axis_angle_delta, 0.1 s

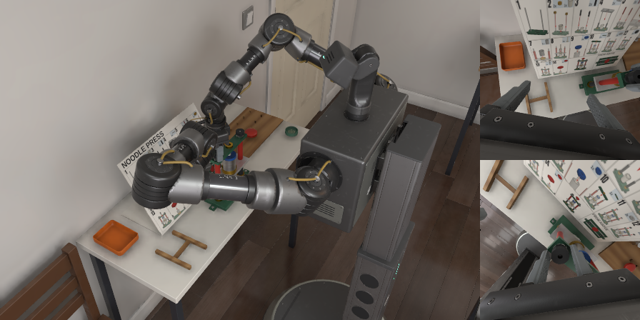R 489 52 235, 0 0 -100, 84 -55 0, 41. L 485 234 252, 45 -19 -87, -38 -92 0, 110. Base. Camera -260 1092 1322, 40 -64 -66, -85 -53 -1

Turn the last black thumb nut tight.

right position: 0.0 0.0 0.1; rotation: 0.00 0.00 1.00 30.5
left position: 0.0 0.0 0.0; rotation: 0.86 0.51 0.09 0.1
base: 0.0 0.0 0.0
